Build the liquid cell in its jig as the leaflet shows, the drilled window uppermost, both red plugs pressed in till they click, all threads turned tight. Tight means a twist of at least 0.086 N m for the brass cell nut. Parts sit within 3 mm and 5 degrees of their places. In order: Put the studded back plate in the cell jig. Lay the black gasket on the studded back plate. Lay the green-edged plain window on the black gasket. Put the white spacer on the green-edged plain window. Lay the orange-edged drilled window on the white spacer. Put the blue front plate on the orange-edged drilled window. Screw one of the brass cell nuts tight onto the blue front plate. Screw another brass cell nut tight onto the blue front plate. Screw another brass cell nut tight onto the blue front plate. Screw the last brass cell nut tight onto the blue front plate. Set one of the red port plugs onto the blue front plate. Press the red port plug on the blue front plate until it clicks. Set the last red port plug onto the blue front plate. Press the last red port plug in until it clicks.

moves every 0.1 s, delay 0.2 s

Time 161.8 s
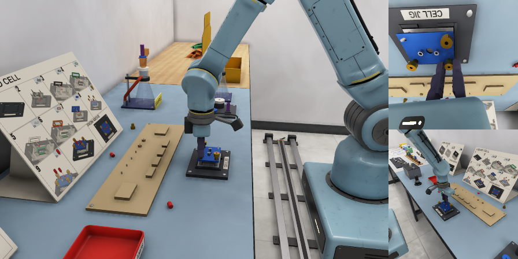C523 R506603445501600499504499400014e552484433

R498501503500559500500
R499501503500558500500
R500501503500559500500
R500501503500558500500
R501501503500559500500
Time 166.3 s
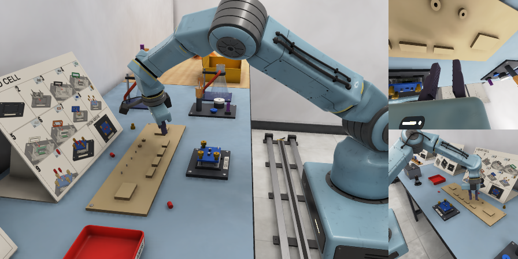C523 R476600483516596525462483591025e522517417

R460508543504455490500
R460509541504455490500
R464510537504459491500
R469511532503465492500
R480513520502477495500
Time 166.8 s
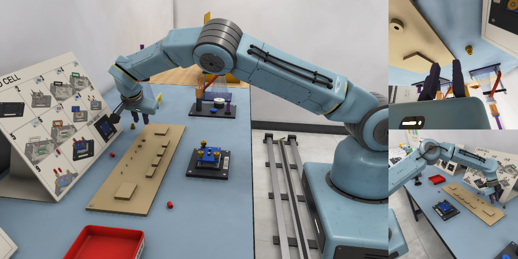C523 R453605508505591542403495522025e514529438

R491513508501490498500
R496509500500497500500
R498506500
R500502500
hold
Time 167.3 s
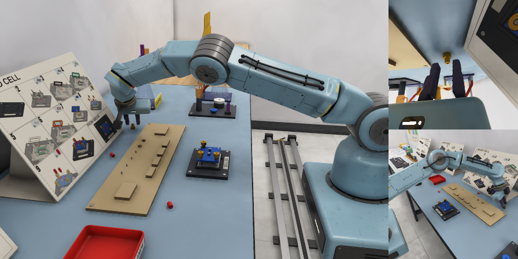C523 R446610515498590544400501493025e512539449

hold
R501503499
R501507499
R501508500500499500500
R500506500
R501504500
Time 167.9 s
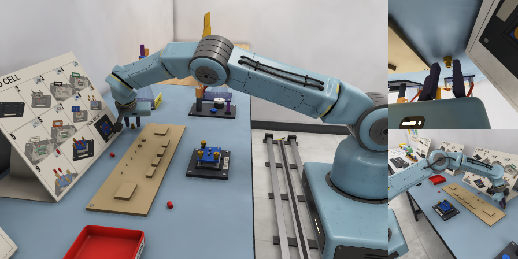C523 R446613515498590544400501494025e512539449

R501504500
R501502500
hold
hold
R500500500500500500485
hold
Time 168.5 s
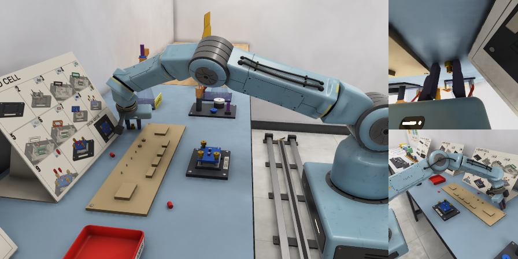C523 R446615515497590544400501493025e512540449

hold
hold
hold
hold
R500500500500500500490
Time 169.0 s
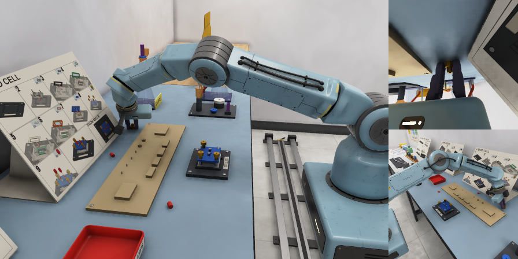C523 R446615515497590544400501493015e512540449

hold
hold
hold
hold
R503492498499496496500
R507486496498491492500
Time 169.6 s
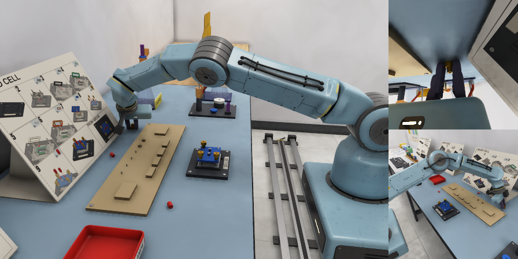C523 R446615515497590544400501493015e512540449

R513486493497483485500
R518492490496476478500
R520494489495473475500
R521495488494472475500
R521496489494472475500
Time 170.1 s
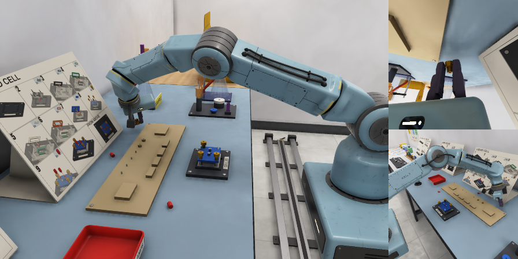C523 R453609512509591540410525463015e514535449

R521496489495472475500
R521496489495472475500
R521496490495472475500
R521497490495471475500
R520498490495472475500
